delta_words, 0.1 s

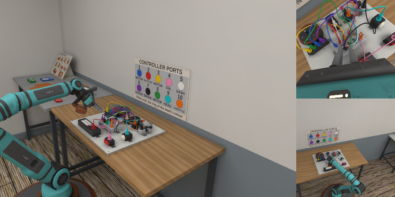R -298 580 1391, 66 74 16, 24 -1 -97, 19. Base. Camera 725, 1 33 94, 100 -3 0

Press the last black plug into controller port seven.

R left 1 up 28 tipaway 1 cw 19 tipright 8 B500500500
